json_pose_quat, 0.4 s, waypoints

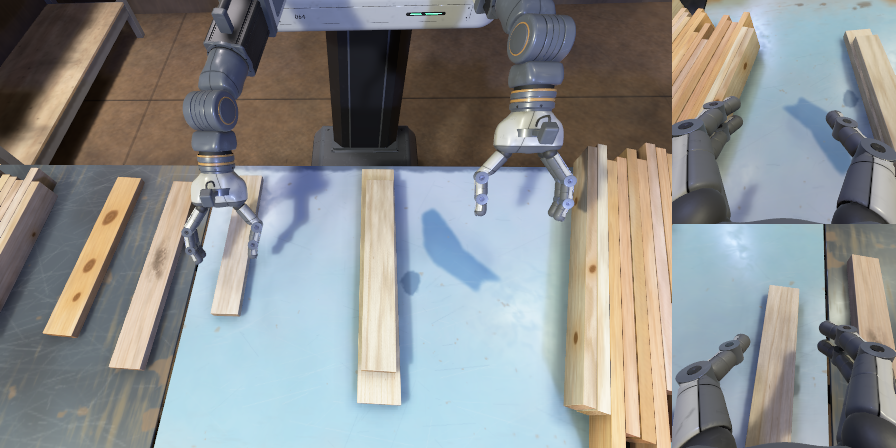R 701 -264 53, 70 0 -72, 12 -99 12, 77, tips 0 -47 146, 12 46 147, -12 46 147. L 653 230 138, 73 0 -68, -9 -99 -10, 95, tips 0 57 146, 12 -55 147, -12 -55 146. Camera 961 -24 637, -48 -6 -87, -4 100 -5
{"right": {"position": [0.701, -0.264, 0.053], "rotation": [0.030, 0.923, 0.079, 0.376], "gripper": 0.077, "thumb": [0.000, -0.047, 0.146], "index": [0.012, 0.046, 0.147], "middle": [-0.012, 0.046, 0.147]}, "left": {"position": [0.653, 0.230, 0.138], "rotation": [0.028, -0.916, 0.060, -0.396], "gripper": 0.095, "thumb": [0.000, 0.057, 0.146], "index": [0.012, -0.055, 0.147], "middle": [-0.012, -0.055, 0.146]}}

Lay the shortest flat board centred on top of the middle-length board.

{"right": {"position": [0.649, -0.257, 0.050], "rotation": [0.030, 0.928, 0.079, 0.363], "index": [0.012, 0.047, 0.147], "middle": [-0.012, 0.047, 0.147]}, "left": {"gripper": 0.096, "index": [0.012, -0.056, 0.147], "middle": [-0.012, -0.056, 0.147]}}
